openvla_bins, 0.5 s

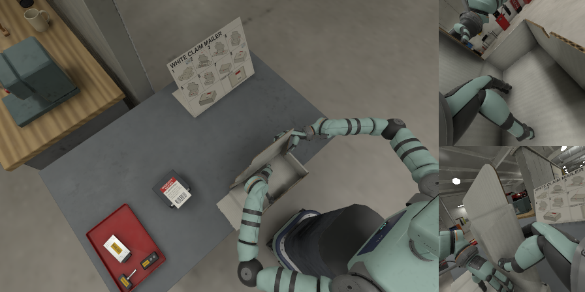R 259 12 1004, -57 82 2, -81 -57 8, 35, tips 13 16 104, 17 63 105, 4 66 105. L 203 146 1095, 1 33 94, -53 80 -28, 81, tips 13 8 103, 18 -89 104, 3 -89 106. Base. Camera 1887, 0 -36 -93

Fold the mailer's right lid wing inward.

121 128 129 128 128 128 2 131 154 119 127 106 121 128 115 125 128 128 128 128 128 128 221 128 128 128 128 128 128 128 127 128 128 128 128
